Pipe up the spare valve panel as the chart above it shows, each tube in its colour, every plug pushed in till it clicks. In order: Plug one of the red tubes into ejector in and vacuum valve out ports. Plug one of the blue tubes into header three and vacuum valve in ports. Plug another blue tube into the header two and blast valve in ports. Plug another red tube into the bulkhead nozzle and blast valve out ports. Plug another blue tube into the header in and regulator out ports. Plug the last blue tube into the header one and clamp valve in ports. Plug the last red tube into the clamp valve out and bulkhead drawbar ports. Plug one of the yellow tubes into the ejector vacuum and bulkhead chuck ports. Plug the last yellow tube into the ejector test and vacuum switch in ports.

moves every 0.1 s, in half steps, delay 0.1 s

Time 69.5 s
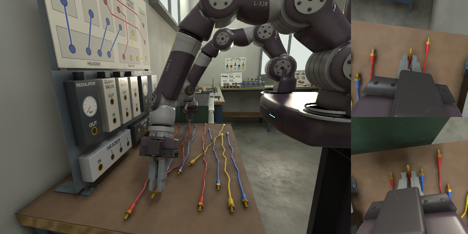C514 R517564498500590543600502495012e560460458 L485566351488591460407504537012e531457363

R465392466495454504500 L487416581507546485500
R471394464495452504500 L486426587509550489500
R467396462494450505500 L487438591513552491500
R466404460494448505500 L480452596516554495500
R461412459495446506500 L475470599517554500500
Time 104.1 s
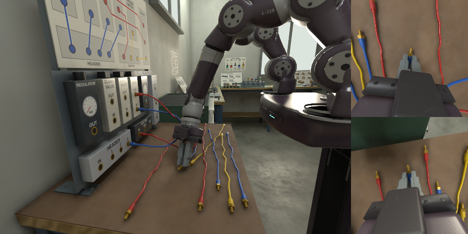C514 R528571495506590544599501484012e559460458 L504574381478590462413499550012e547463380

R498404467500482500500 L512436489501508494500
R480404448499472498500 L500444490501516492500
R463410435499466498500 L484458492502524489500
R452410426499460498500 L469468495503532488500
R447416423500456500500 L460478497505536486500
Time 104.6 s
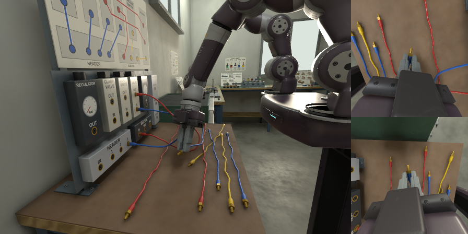C514 R520544479493590544599501514012e570443447 L501560380479593469426505567012e550452375

R443420418500454500500 L456482497508538487500
R439424413499450498500 L453486497510540490500
R438430411499448498500 L452490498511540495500
R436438408500448500500 L452494498512540499500
R435444404498446501500 L453494500513540501500
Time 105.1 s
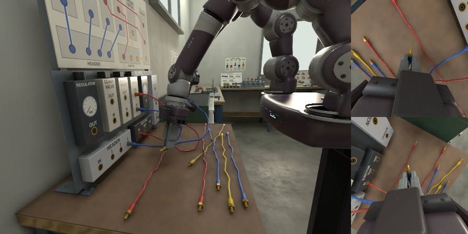C514 R506528459477590538585500552012e575435438 L490558379478596484451503587012e544450369

R433450400497444500500 L453498500514540502500
R432458399497444500500 L451502501514540505500
R432468396498444501500 L453504500514540509500
R431480394498442501500 L456506500514538512500
R434494402498444501500 L456508500513538515500
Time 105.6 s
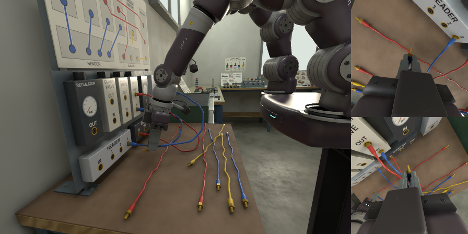C514 R488518433462590522549500587012e571435432 L477559380472596506485490598012e537452363

R435514414498450501500 L456512500513538518500
R443532435498462501500 L458512500511534519500
R451548459498474501500 L464512501510530517500
R463548480498486501500 L474506502508524514500
R478538494 L485504503505518511500
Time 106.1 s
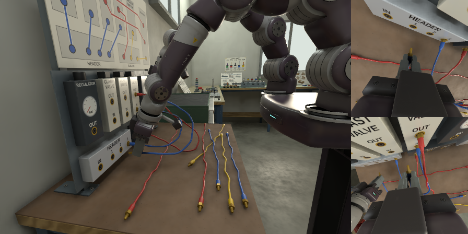C514 R473528418458590509522500598012e559445427 L465563380462589526517480596012e535461357

R490522500 L494500502
R498510501 L501498502501504502500
R501500502
hold
hold
hold
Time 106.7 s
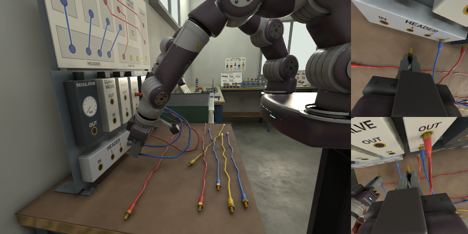C514 R472530418457590509521501598012e557447427 L465563380462588528521479596012e536463356

hold
L502498503
R504498502
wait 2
L503498500
L502500503
L497502517
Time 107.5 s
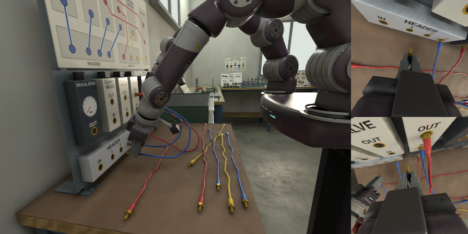C514 R472530418457590509521501598012e557447427 L465563381462588528521479596012e536463356

L492506533
L489508543
L486508545
L487506539
L485504531
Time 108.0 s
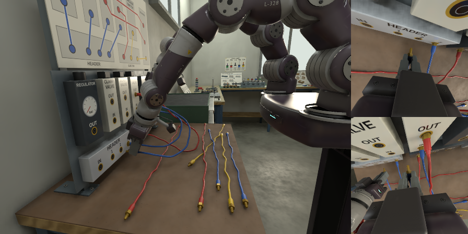C514 R472530418457590509521501598012e557447427 L461566390462588527520479596012e532466362

L485502521
L484500512
L483498507
L484496505
L485498503
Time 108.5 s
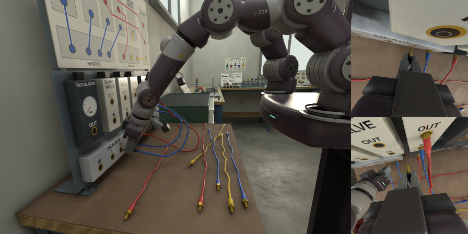C514 R472530418457590509521501598012e557447427 L456566394462588528521479596012e528468364

L484498505
L484498505
L479498505
L475498506
L470498507
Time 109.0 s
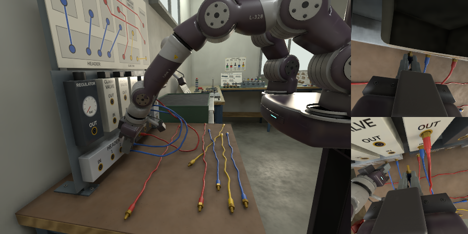C514 R473530418457590509521501598012e557447427 L454566394463589527521479596012e526471364

L464500509
L460500509
L464500509
L466500507
L475500506
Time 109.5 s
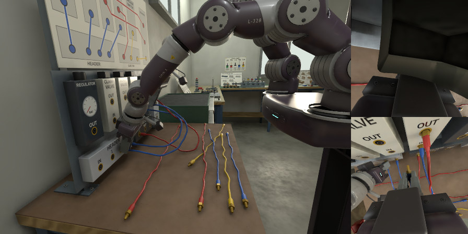C514 R473529418457590509521501598012e557447427 L452566395465590527521479596012e524472365

L485500503
L497500502
L506500501
L507500500
hold
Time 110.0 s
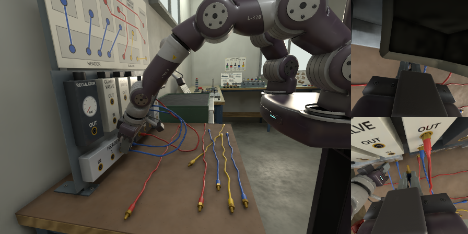C514 R471530418457590509521501598012e557447427 L453566395462588528521479596012e526470364

hold
L506500501500500500514
hold
hold
hold
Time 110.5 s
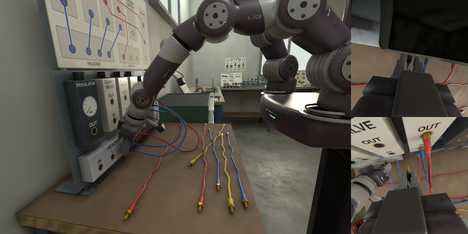C514 R472530418457590509521501598012e557447427 L453566395462588528521479596026e526470364

hold
L504494499
L508490497
L510478490500496500500
R503498500 L514466482500490500500
L517456468497480500500
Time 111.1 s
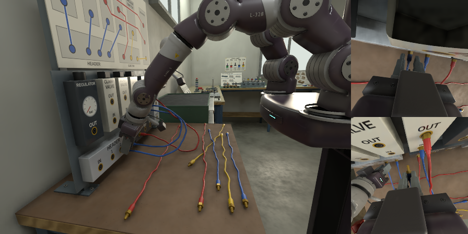C514 R472530418457590509521501598012e557447427 L455562392461588526517479596026e529466363

L520452456496470498500
L519456444494458495500
L517468438494450495500
L516480434494444495500
L518494433492444496500
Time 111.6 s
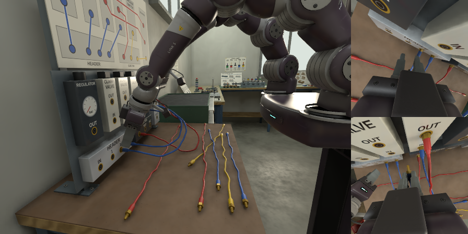C514 R472530418457590509521501598012e557447427 L459553380458590509484483597026e533454361

L518506433492444496500
L520518432492444496500
L518532433492444496500
L518544433491444494500
L520552439492448496500
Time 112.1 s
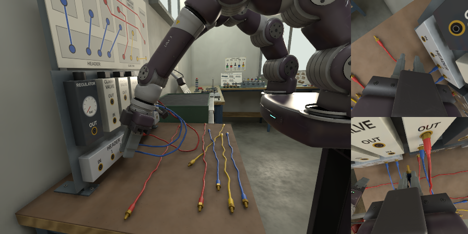C514 R472530418457590509521501598012e557447427 L463560360465592480435491575026e533459360

L518550450493456497500
L514538465494470499500
L509522479496482498500
L507510490499490498500
hold
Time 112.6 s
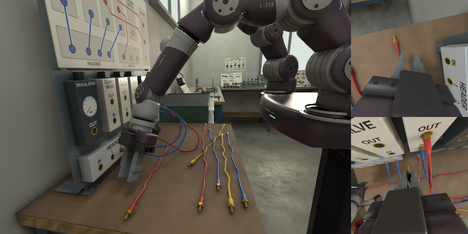C514 R472530418457590509521501598012e557447427 L466568352473591469418495557026e529466359

hold
hold
R491506487501498502500
R478516476
R472520468
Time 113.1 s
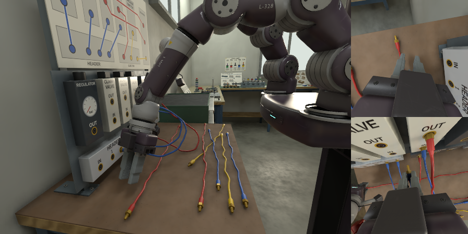C514 R470532416457590509521500598012e555449426 L466568352473591469418495556026e529466359

R471520467
R474518472
R477512482 L503498500
R481506491
R483502497 L503498500
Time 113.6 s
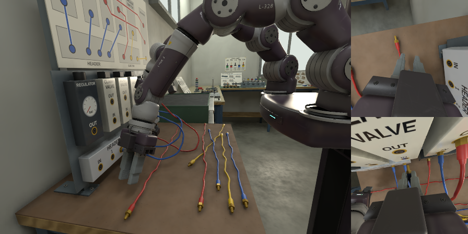C514 R462536409457590509521500598012e549457422 L466569351473591469418495556026e529466359

R482500503
R484498505
R484498505
R484498505
R484498505500498503500
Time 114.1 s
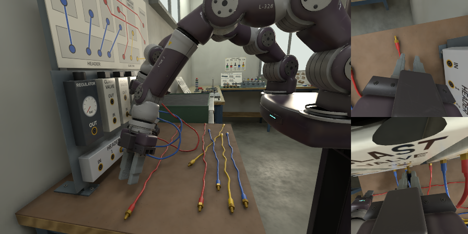C514 R458536410457590509521500598012e546462422 L466568351473591469418495556026e529466359

R479498505500498503500
R475498506
R470498507
R466498507
R461498508
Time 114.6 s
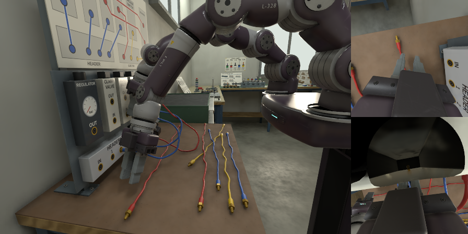C514 R455536410459591509520500598012e543466422 L467568351473591469418495556026e529466359

hold
hold
R476498505
R485498503
R496498501
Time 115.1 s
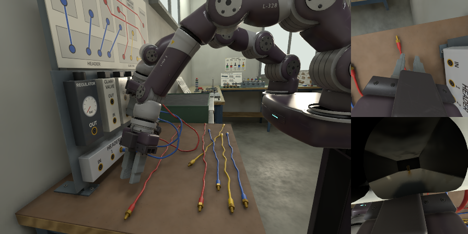C514 R455536410458591509520500598012e543466422 L466568351473591469418495556026e529466359

R507498500
R509498499
hold
hold
R509498499500500500513
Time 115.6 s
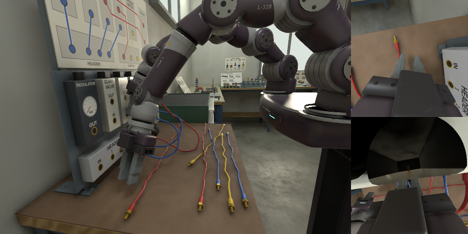C514 R455536410456589509520500598012e545463422 L465569351474591469418495556026e529466359

L505498496498498501500
R507494500 L505498496498496501500
R507490500 L504498495500494500500
R512476499 L503498493499494498500
R520460498 L504500492499492498500
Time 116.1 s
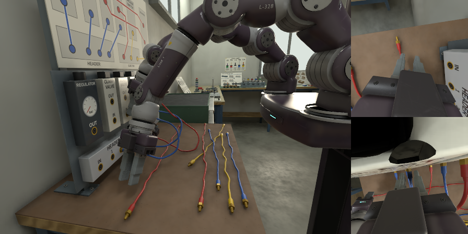C514 R457534410456589509520500598025e546461422 L466569350475591468416496553026e529466359

R532440499500502500500 L506500491498492501500
R542426507500506500500 L507498490498492501500
R549424526500514500500 L509498491499492498500
R550432548500526500500 L507498493499492498500
R546450578500538497500 L504500492498492501500
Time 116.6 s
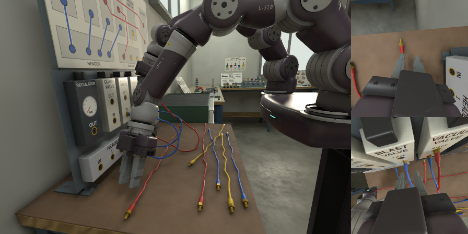C514 R467517414456589513530501595025e557446425 L467569347478591465412497547026e528467359

R544466599500548497500 L504500492498492501500
R545486610502552499500 L504500492499492498500
R546502612500554500500 L504498492499492498500
R548518614500556500500 L506498491498492501500
R548530611502556499500 L506498491498492501500
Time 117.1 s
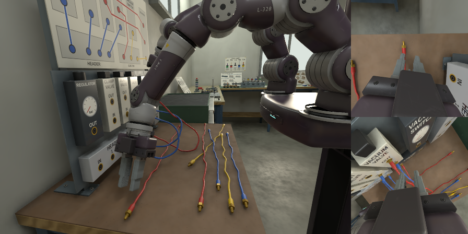C514 R479516445469590531573501569025e562441433 L468569345481591462408497539026e528468358

R546542608502554499500 L506500491499492498500
R545554603502550499500 L506500491499492498500
R543564597502548499500 L506500491498492501500
R544570594502548499500 L506498491498492501500
R542576588500544500500 L506498491499492498500
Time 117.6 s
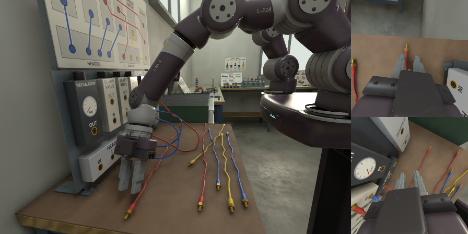C514 R490532470486590542595501531025e559445442 L469570342485590460405498532026e527469357

R538582583500542500500 L503500490499492498500
R535586576502538499500 L503500490498492501500
R533590573502536499500 L506500491498492501500
R533592570500536500500 L506498491499492498500
R534594567500534500500 L506498491499492498500
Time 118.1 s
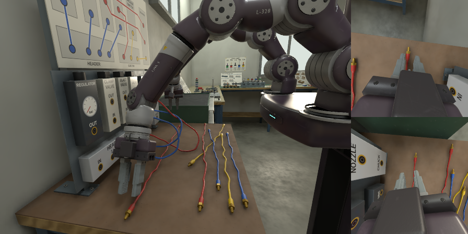C514 R498555490502590543600500497025e551458452 L469570340488590458403499525026e526470357

R528586559501530502500 L506500491500492500500
R524574550501526502500 L505500494500494500500
R520554535501518502500 L504498495500496500500
R514534522500510500500 L504498495500496500500
R507514510500506500500
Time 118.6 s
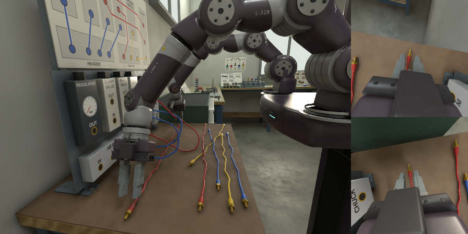C514 R502570500509590542598500480025e546471460 L470570338491590457402500521026e526470356

hold
hold
hold
hold
R502508499501498502500 L501508502
R500520500 L500520503
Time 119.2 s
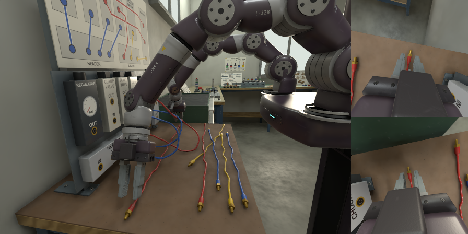C514 R502571500509590543598500479025e546472460 L470571338491590457402500521026e525471356

R499530498502498499500 L498532504
R497534500 L498536504
R499530498 L500532503
R502522499 L503524500
R503512500 L503514500
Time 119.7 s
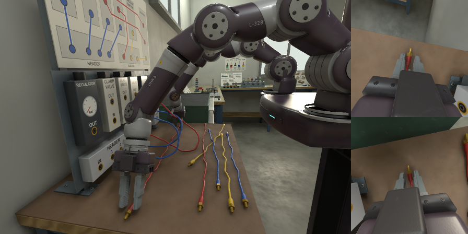C514 R502579500509590543598500480025e544478461 L469579339491590457402500521026e523478357

R503508500 L504508499
hold
hold
R502502499500500500475 L502502499499500498475
hold
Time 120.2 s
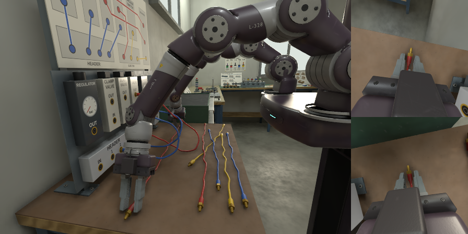C514 R502580500508590544598500480012e543479461 L470580339491590457402500521012e523479357

hold
hold
R504500499 L502500499
R504494499 L502494499
R506484501 L503482498
R510458500 L508458494
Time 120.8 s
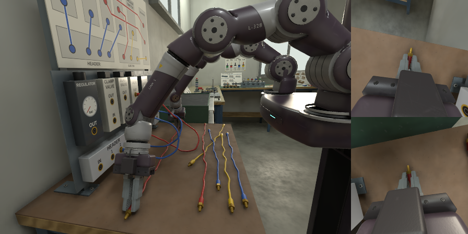C514 R502579500509590543598500480012e544478461 L469579339491590457402500521012e523478357

R520436500e509476499 L517436493e514444495
R538422497 L533422488
R554420493 L553420484
R579434487 L576432479
R598454481 L597452477499500498500
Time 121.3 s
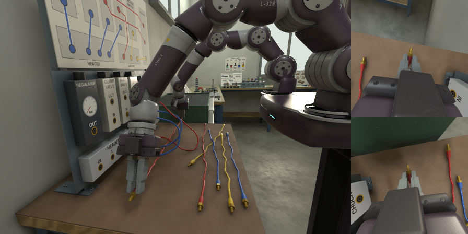C514 R513561498508590543598501481012e555460458 L480561336490590457402499521012e533459355

R608470479502500499500 L610470477
R608476479500496500500 L609478480499504498500
R584470486499488498500 L585472498500512500500
R547458493497478500500 L551462520503524500500
R502444503497464502500 L508448549504536502500
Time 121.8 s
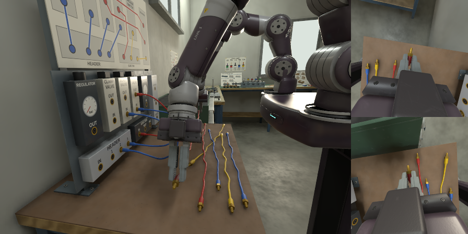C514 R534554494504590543599501487012e573446454 L502554334486590458404498528012e551445353

R467434512496452505500 L475438568506548501500
R445434515495446506500 L457434580507554503500
R437438516495444506500 L451434585508556504500
R437448516495444506500 L447438588508558504500
R437458516496444508500 L447442588508558504500
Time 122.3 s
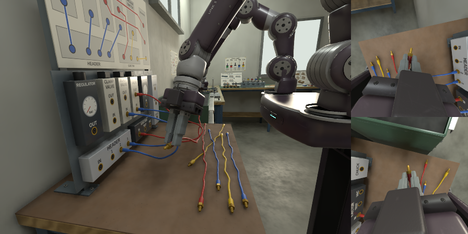C514 R523538497482591537595507531012e579436456 L494539353469591473426494567012e559436356

R436468514496442508500 L448446589508558504500
R438476513496440508500 L448448589509558506500
R438486513494442509500 L450454588509558506500
R437494511494442509500e469514542 L453456588509560506500e492498506
R438506510494442509500 L454460590508558504500
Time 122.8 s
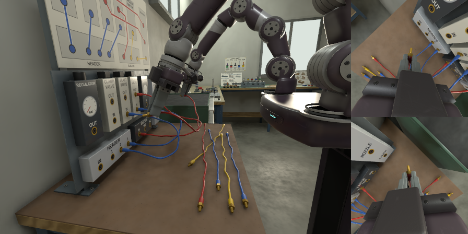C514 R506532501461590518566514573012e574437464 L480526376458591499469487594012e558433358

R443516509494444509500 L454466587508556504500
R447522509496448508500 L459472579508552504500
R455522506497454507500 L464476570506546505500
R470516502496466505500 L476482549506534505500
R484510499498480504500 L487488529505522504500
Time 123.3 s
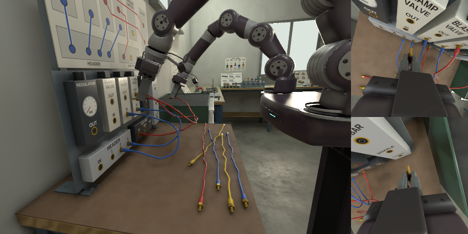C514 R492537504453588495527520594012e565447474 L470519396461589523514481597012e551436362

R495504496498490501500 L495492514
hold
L502498499500502500500
hold
R502498499
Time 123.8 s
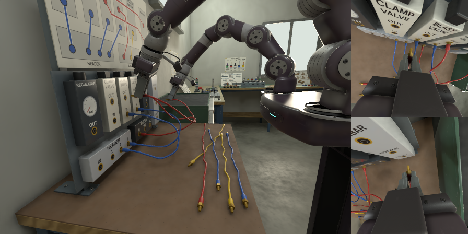C514 R490538504453588490520521596012e564449476 L469518399461588527521480596012e550437362

hold
hold
L502496496
R502496496 L501496494
L501498494
hold
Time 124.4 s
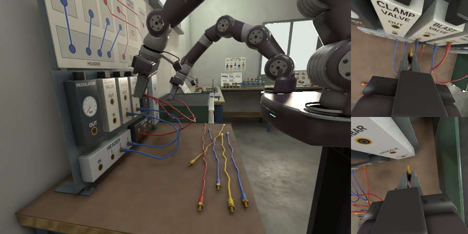C514 R490538504453588491520521596012e564449475 L468518399461588527521480596012e550437362

hold
hold
R489502485
R477508475501500502500
R468512466
R470512465
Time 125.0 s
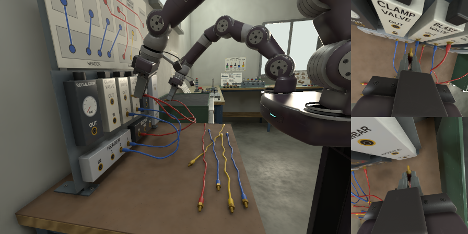C514 R487539501453588491520521596012e562451474 L468518399461588527521480596012e550437362

R472508471
R474504482
R477502489
R479500495
R482498498501502502500
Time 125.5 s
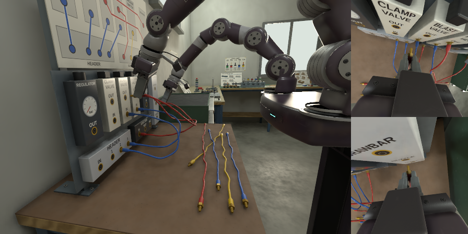C514 R479541496453588491520521596012e557454472 L468518399461588527521480596012e550437362

R484498502
R484496502
R484498502
R482500506
R477498506
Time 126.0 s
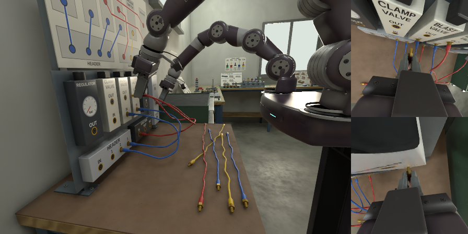C514 R475541496453588491520521596012e555457472 L469518399461588527521480596012e550437362

R473498507
R469500508
R463500510
R457500512
hold
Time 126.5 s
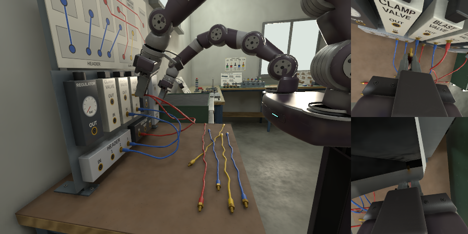C514 R473541496455589490520521596012e552461473 L470517398461588527521480596012e550437362

R465500510
R474500509
R484500505
R495500504503502508500
R504500499
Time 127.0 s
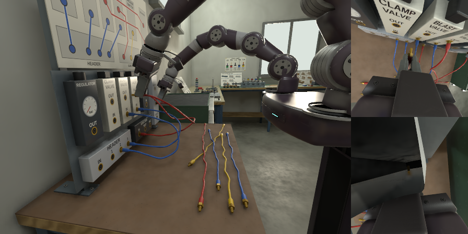C514 R473541496454588490520521596012e553459473 L469518399461588527521480596012e549437362

R506500498
hold
hold
R504500499500500500513
hold
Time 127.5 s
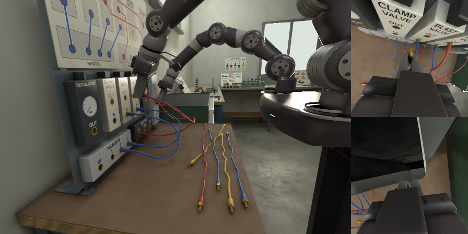C514 R473542496452588491520521596020e554457472 L468518399461588527521480596012e550437362

R504498499
hold
hold
R503494498
R506490498
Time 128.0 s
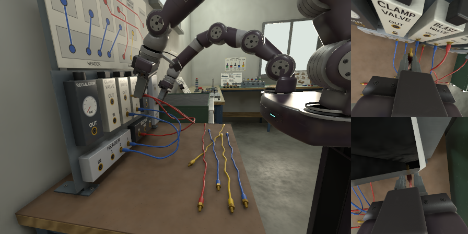C514 R474541497453588491520521596025e555457472 L468518399461588527521480596012e550437362

R516480498500504500500
R528472497501508494500
R544468493501518487500
R559472487500528480500
R572482480504538475500
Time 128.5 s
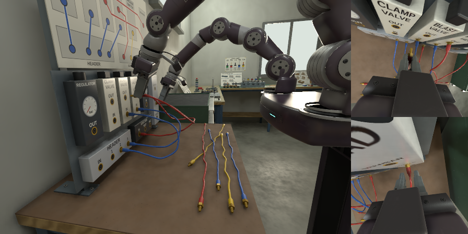C514 R481536496457590496530519593025e560448469 L468518399461588527521480596012e550437362

R580494477506544474500
R584508473507548475500
R589522473509552479500
R589538473514552485500
R589550473517552493500
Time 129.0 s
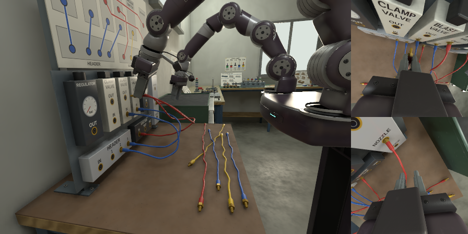C514 R504539489479596517572503569025e566440459 L468518399461588527521480596012e550437362

R584564473516552501500
R580572474513550508500
R570574477511546512500
R558568481512538513500
R541550485508526511500
